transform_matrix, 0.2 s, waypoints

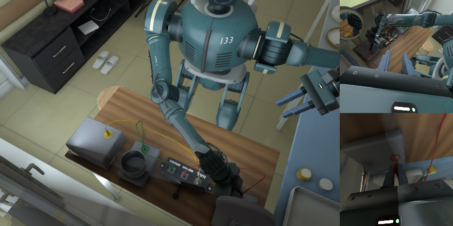R 503 256 77, 0 55 -84, -100 0 0, 12. L 308 287 349, 38 -67 -64, -87 -49 0, 32. Base. Camera 797 154 936, -50 -24 -83, -38 92 -3
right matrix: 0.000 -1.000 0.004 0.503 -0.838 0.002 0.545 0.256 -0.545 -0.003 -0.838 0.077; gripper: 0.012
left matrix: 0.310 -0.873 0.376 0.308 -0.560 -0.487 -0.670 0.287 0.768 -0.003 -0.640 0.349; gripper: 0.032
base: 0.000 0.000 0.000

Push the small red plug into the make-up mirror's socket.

right matrix: 0.003 -1.000 0.005 0.503 -0.838 0.000 0.545 0.257 -0.545 -0.006 -0.838 0.077; gripper: 0.000
left matrix: 0.309 -0.873 0.376 0.308 -0.560 -0.487 -0.670 0.287 0.768 -0.004 -0.640 0.349
